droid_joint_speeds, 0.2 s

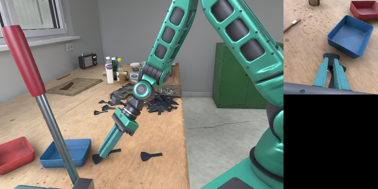R joints -31 31 -7 128 -38 -4 128, 662 361 23, 7 66 -75, 99 -11 0, 16. Camera 85 515 460, 81 -47 -35, -52 -85 -5

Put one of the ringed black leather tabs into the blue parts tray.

[0.01, -0.05, 0.00, 0.01, 0.00, 0.04, 0.02, 1.00]
